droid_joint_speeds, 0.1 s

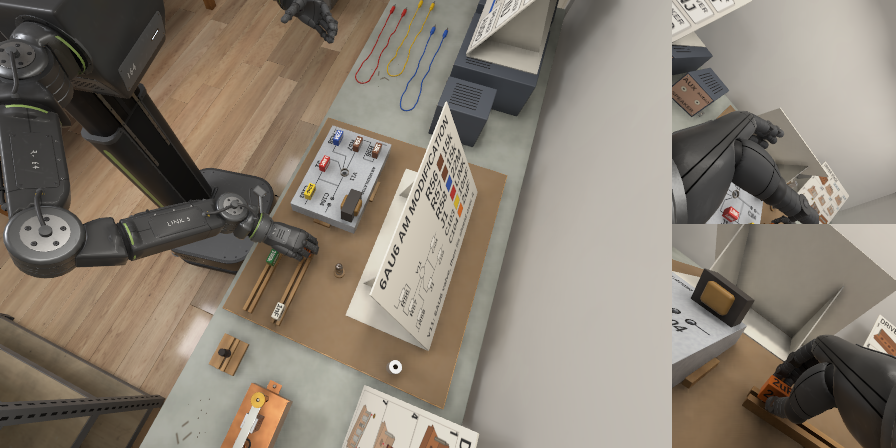R joints 75 64 -110 106 -3 -44 111, 569 -296 49, 39 7 -92, 91 -16 38, 13, tips 13 23 105, 20 49 106, 5 49 105, -8 34 53, -18 33 48. L joints 28 54 -32 131 39 -24 128, 492 83 327, 17 -98 12, -97 -14 18, 81, tips 13 10 103, 18 -89 104, 3 -89 105, -11 -90 102, -24 -88 86. Torso joints 767. Base. Camera 714 -563 820, -12 40 -91, 97 23 -2

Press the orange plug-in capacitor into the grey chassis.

[0.49, -0.08, -0.20, 0.27, 0.44, -0.27, -0.20, 1.00, 0.000, 0.000, 0.000, -0.008, -0.006, -0.010, 0.000, 0.000, 0.000, 0.000, 0.000, -0.015, 0.005, 0.010, -0.015, 0.00, 0.00, 0.00, 0.00, 0.00, 0.01, 0.00, 0.00, 0.000, 0.000, 0.000, 0.000, 0.000, 0.000, 0.000, 0.000, 0.000, 0.000, 0.000, 0.000, 0.000, 0.000, 0.000, 0.002, 0.000, 0.000, 0.00]
